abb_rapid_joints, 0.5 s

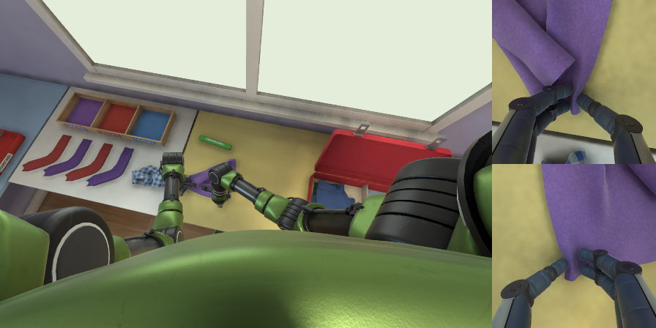R joints -47 6 65 29 -85 61, 308 79 19, 13 -4 -99, 93 -34 14, 13, tips 0 -16 145, 12 14 147, -12 15 146. L joints 5 -3 76 -13 -102 -24, 379 262 18, 14 -5 -99, -93 34 -15, 6, tips 0 12 145, 12 -11 147, -12 -11 147. Torso joints 762. Base. Head -6 69. Camera 86 -5 1001, 36 -4 -93, -10 -100 0
T_ROB_R: MoveAbsJ [-47.3,6.0,65.3,29.4,-85.4,61.1], vmax, fine, tool0;
T_ROB_R: g_MoveTo 13.2;
T_ROB_R: Set_thumb [0.0,-16.1,145.0];
T_ROB_R: Set_index [11.5,13.7,146.9];
T_ROB_R: Set_middle [-11.5,14.8,146.5];
T_ROB_L: MoveAbsJ [4.8,-2.8,75.5,-13.0,-101.7,-24.0], vmax, fine, tool0;
T_ROB_L: g_MoveTo 6.1;
T_ROB_L: Set_thumb [0.0,12.2,145.2];
T_ROB_L: Set_index [11.5,-11.0,146.7];
T_ROB_L: Set_middle [-11.5,-11.1,146.7];
Set_torso [761.6];
Set_base [0.0,0.0,0.0];
Set_head [-5.6,68.8];

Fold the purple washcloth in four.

T_ROB_R: MoveAbsJ [-48.2,5.5,66.1,26.8,-84.0,62.4], vmax, fine, tool0;
T_ROB_R: g_MoveTo 0.0;
T_ROB_R: Set_thumb [0.0,-7.1,145.3];
T_ROB_R: Set_index [11.5,3.2,146.0];
T_ROB_R: Set_middle [-11.5,5.6,146.5];
T_ROB_L: MoveAbsJ [5.2,-3.5,76.4,-12.1,-99.6,-24.3], vmax, fine, tool0;
T_ROB_L: g_MoveTo 0.5;
T_ROB_L: Set_thumb [0.0,9.4,145.6];
T_ROB_L: Set_index [11.5,-1.3,146.2];
T_ROB_L: Set_middle [-11.5,-2.9,146.9];
Set_base [0.1,0.0,0.0];
Set_head [-5.5,68.8];
